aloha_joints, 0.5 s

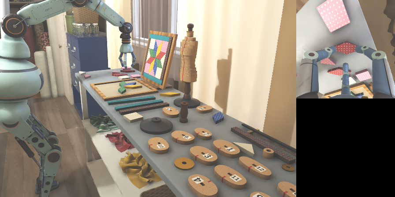R joints -4 55 65 -1 54 67, 622 48 48, -1 -1 -100, 47 -88 0, 56, tips 0 -36 147, 32 18 147, -31 18 147. Torso joints 286. Base. Camera 25 -1521 394, 41 85 -33, 90 -44 -1
[-0.076, 0.955, 1.130, -0.017, 0.938, 1.170, 0.40, 0.000, -0.036, 0.147, 0.032, 0.018, 0.147, -0.031, 0.018, 0.147, 0.286, 0.000, 0.000, 0.000]

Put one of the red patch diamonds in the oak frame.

[-0.082, 0.979, 1.087, -0.015, 0.954, 1.174, 0.40, 0.000, -0.036, 0.147, 0.032, 0.018, 0.147, -0.031, 0.018, 0.147, 0.286, 0.000, 0.000, 0.000]
